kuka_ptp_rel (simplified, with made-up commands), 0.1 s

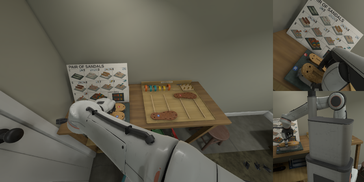R joints -99 1 114 -55 55 61, 68 545 873, -1 1 -100, 69 73 0, 28, tips 21 33 177, 21 100 178, 9 64 89, -14 60 80, -31 60 72. Torso joints 328. Base. Head 43 46. Camera -2 213 1395, 51 47 -72, 68 -73 0

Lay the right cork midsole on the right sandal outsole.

PTP_REL {A1 -0.08, A2 0.59, A3 0.01, A4 -0.41, A5 0.03, A6 0.28}
GRIP(12.7)
